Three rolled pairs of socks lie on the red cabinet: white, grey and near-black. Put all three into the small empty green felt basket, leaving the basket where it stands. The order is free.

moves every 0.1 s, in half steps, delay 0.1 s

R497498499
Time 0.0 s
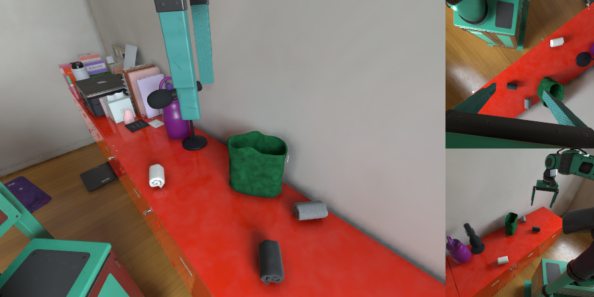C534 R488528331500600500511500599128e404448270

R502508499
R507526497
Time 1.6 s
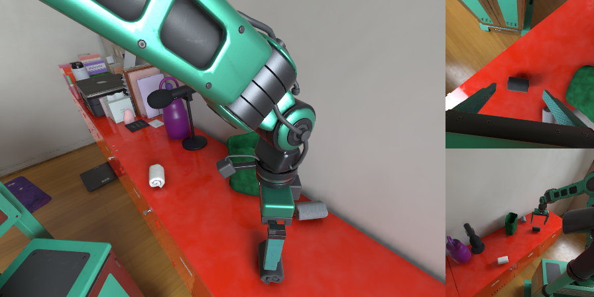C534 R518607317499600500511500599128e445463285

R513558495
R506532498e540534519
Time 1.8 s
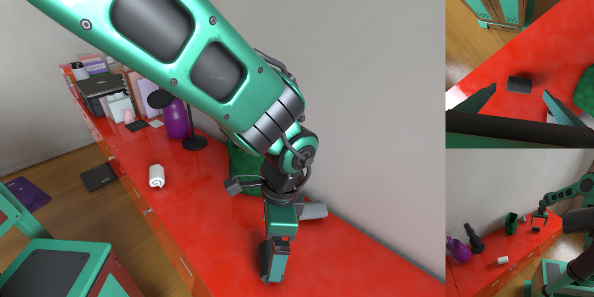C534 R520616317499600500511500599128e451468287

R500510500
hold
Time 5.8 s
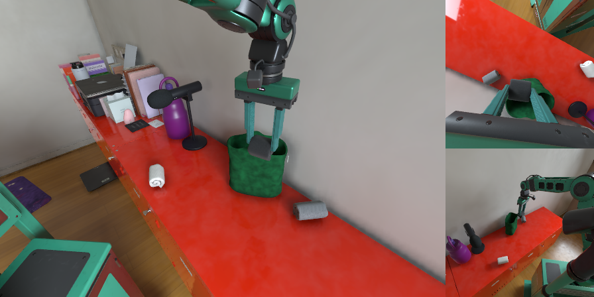C534 R521575367500600505414498552057e442467302

R498486595502468499500
R499500575502478499500
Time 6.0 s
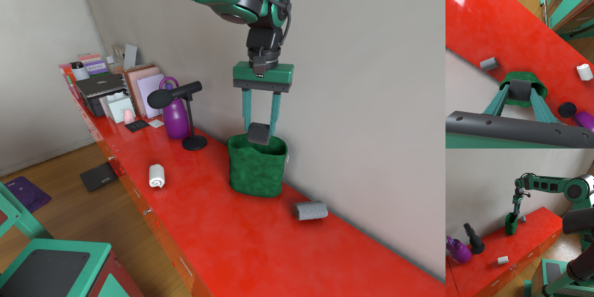C534 R521573376501600506409498541057e443471307

R498506546502488499500
R496502523502494499500
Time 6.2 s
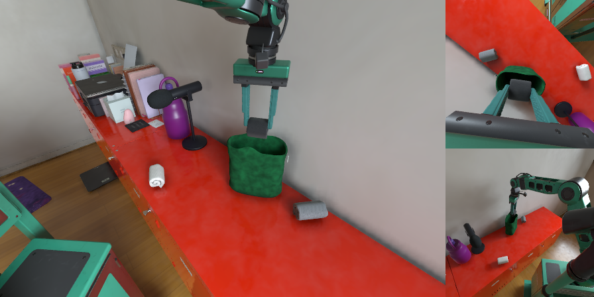C534 R521573385500600506405498532057e446475312

R497502510
hold
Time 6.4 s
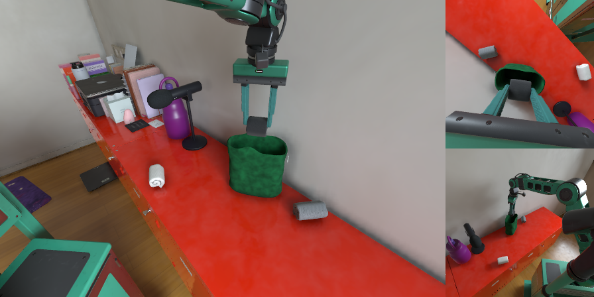C534 R521573387500600506405498530057e446476314

hold
R497496499
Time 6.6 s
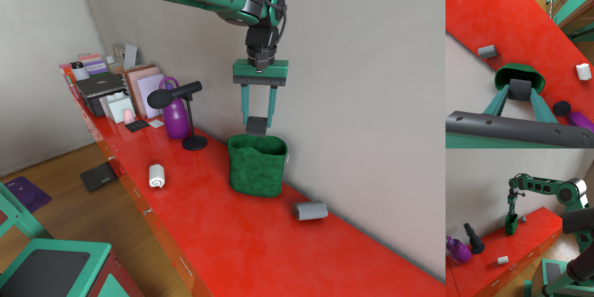C534 R521573387500600507405498531057e446477314

hold
hold
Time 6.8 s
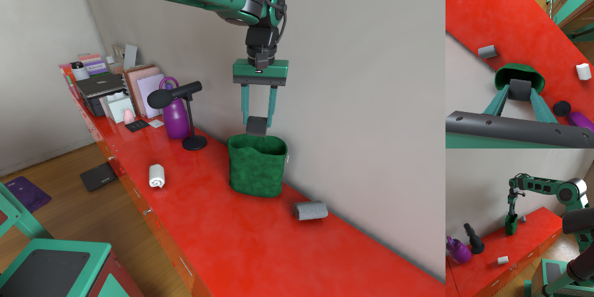C534 R521573387500600507405498531057e446476314

R496520501
R496542501
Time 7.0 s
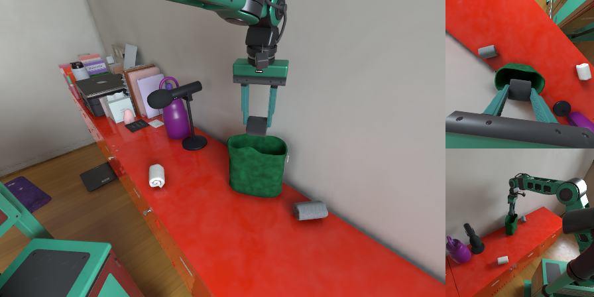C534 R521573387500600507405498531057e446476314

R498568501499498498500
R498584501
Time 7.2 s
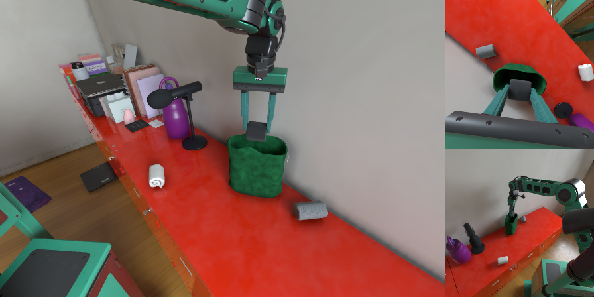C534 R521579387500600507405498530057e447477315

R496596501
R498600501502500499500
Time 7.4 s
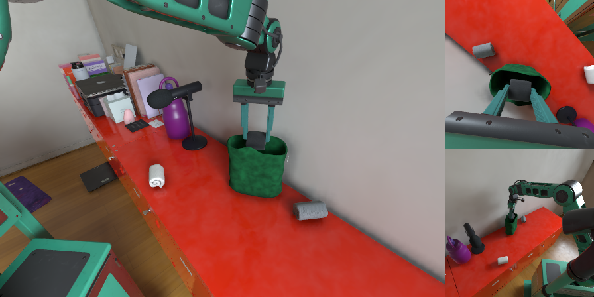C534 R521589387500600506405498530057e448479317

R498594501
R497594499
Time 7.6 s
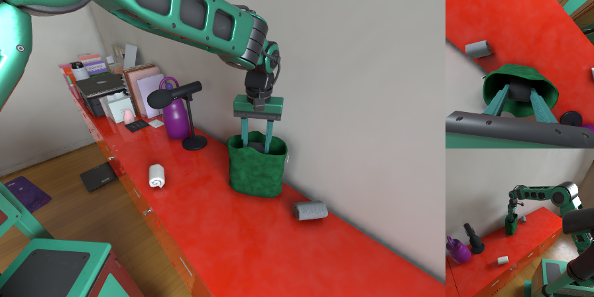C534 R521600387500600507405498530057e450482319

R496590500
R497582499502502499535
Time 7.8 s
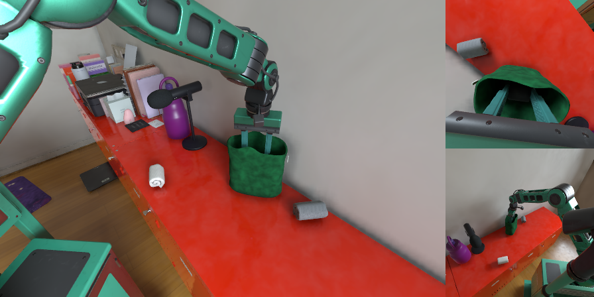C534 R521610387500600507404498530057e452486321

R498560501
R498538501
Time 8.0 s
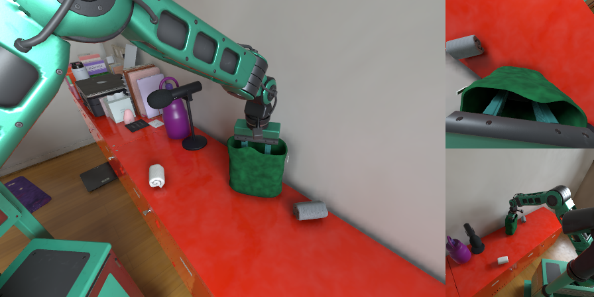C534 R521616387500600507405498530057e454489323

R496516501
hold
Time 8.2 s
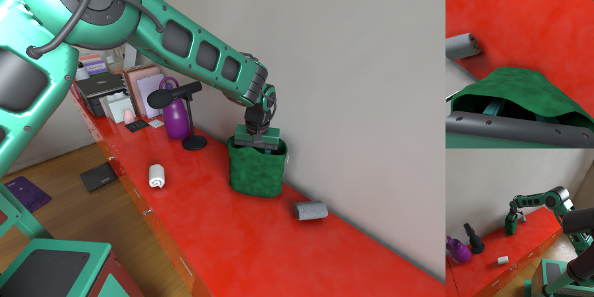C534 R521621387500600508405498530057e455491324

hold
hold
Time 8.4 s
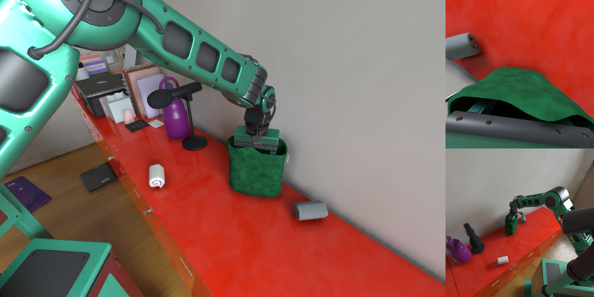C534 R520622387501600508405498530092e455492324

hold
hold
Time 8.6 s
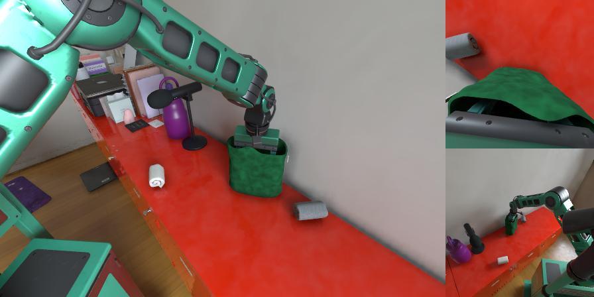C534 R520622387501600508405498530092e455492324

R500478500
R500454500498498501500
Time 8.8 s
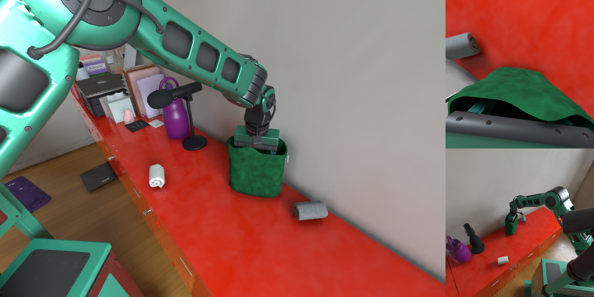C534 R520621387501600508405498530092e455492324

R500420500
R498400501498500501500
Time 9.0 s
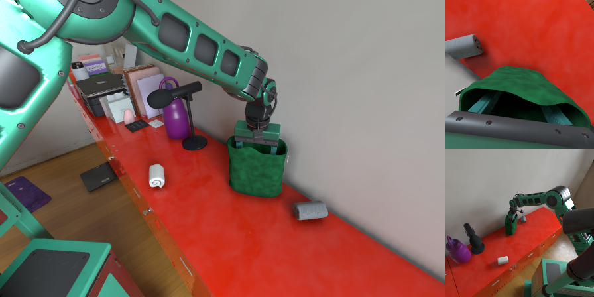C534 R521616387500600507405498530092e454490323

R498382501
R501382497498500501518
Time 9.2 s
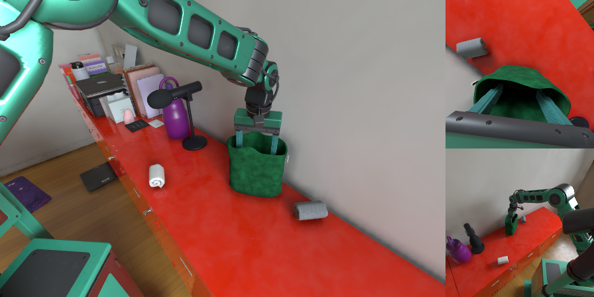C534 R521607387500600507405498530092e452486321

R511388483500498500500
R527398464
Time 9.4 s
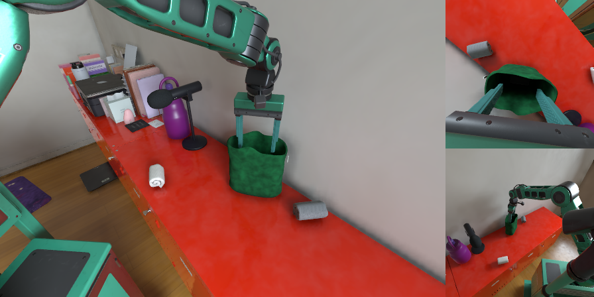C534 R521592387500600507405498530092e450482318

R551438433504496499500
R572482410506492498500
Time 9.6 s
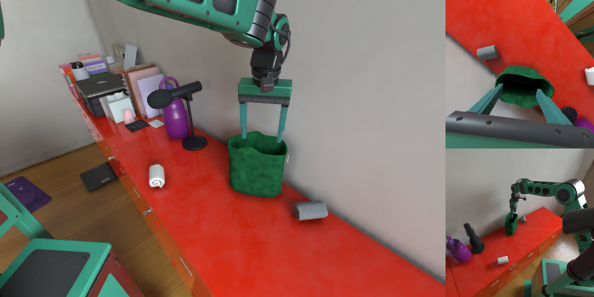C534 R525582383501600507404498529100e449478314

R584520397507488497500
R581542404508488499500
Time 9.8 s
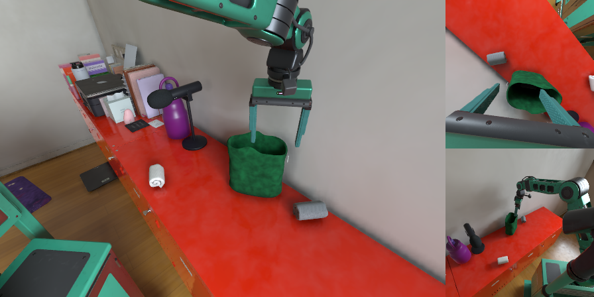C534 R534582372501600510403499526110e451477309

R582564406509488496500
R573578418509488496500
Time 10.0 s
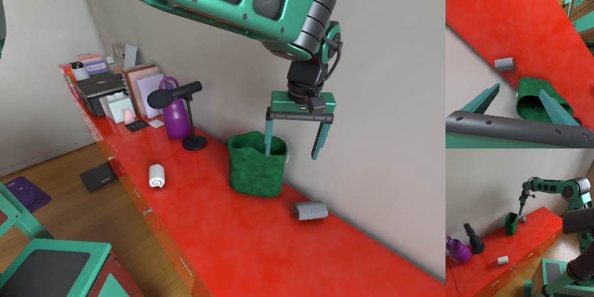C534 R540586364501599512402498522110e456478304

R562594438509490496500
R554606451507492497500
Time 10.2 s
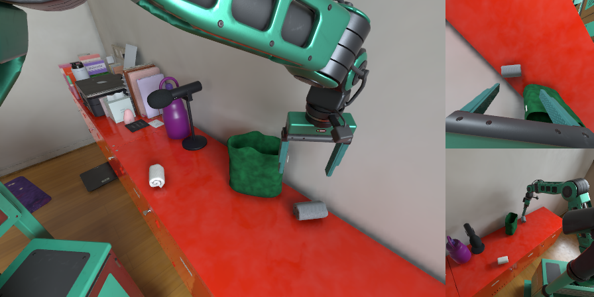C534 R550596354502599516401499517110e462481301

R536600475505492496500
R521584492503494497500
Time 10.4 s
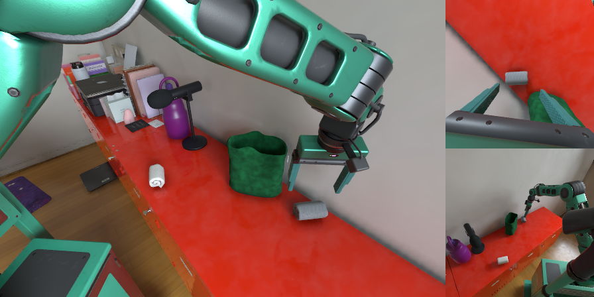C534 R555608349502598519401499514110e468486299

R506548504
R501526502502500499500
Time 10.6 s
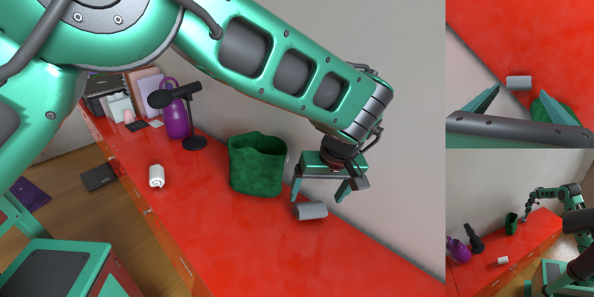C534 R557614349502598520401500512110e472491300

hold
hold
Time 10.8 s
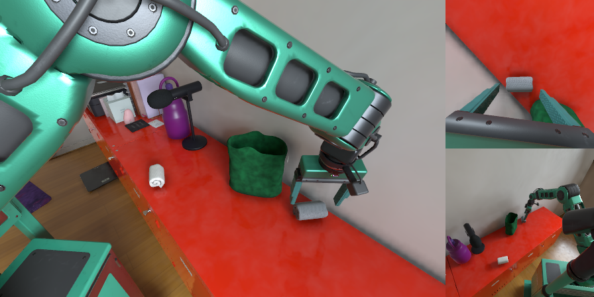C534 R557618349502598520401500512110e474493300

hold
R498498501
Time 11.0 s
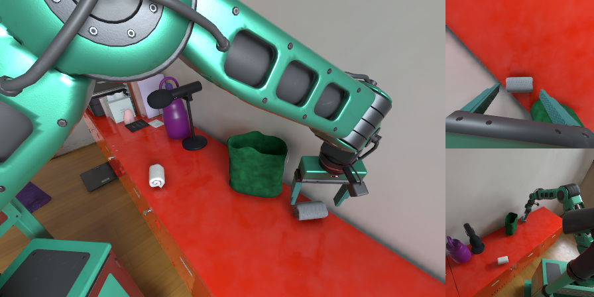C534 R557618349502598520401500512110e474493300

R498500501
R498514505
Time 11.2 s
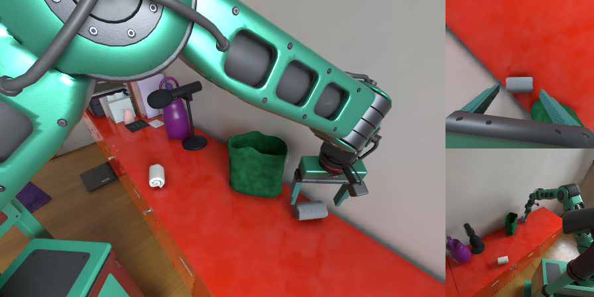C534 R557618349502598520401500512110e474493300

R497532510
R499554513e534558521
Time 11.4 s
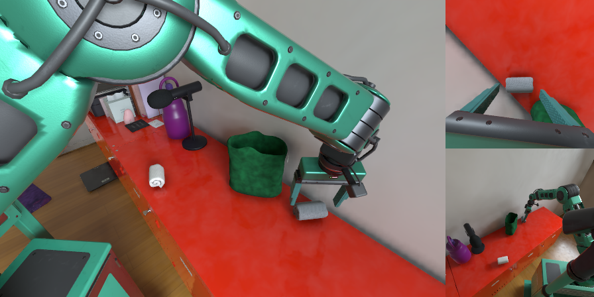C534 R557620350502598520401500512110e474494301

R499564513501500497485
R498554511
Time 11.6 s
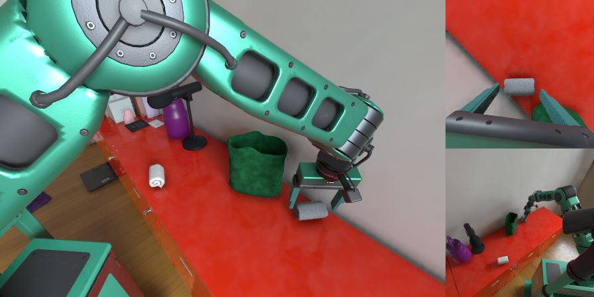C534 R557626351502598520401500512110e475497303

R497532508500500500463
R499510503
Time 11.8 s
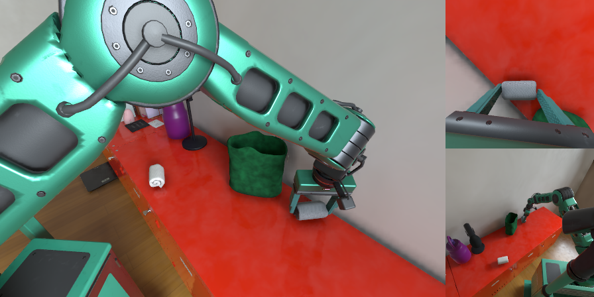C534 R557631352503598521401501512089e477500305

R496506501500500500490
R496492500500500500490
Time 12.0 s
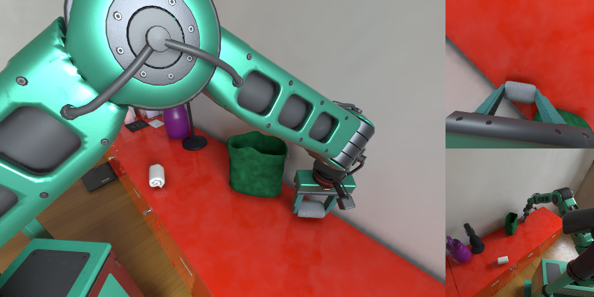C534 R557632353503598520401500512076e477501305

R495472498500500500490
R496434495500500500490
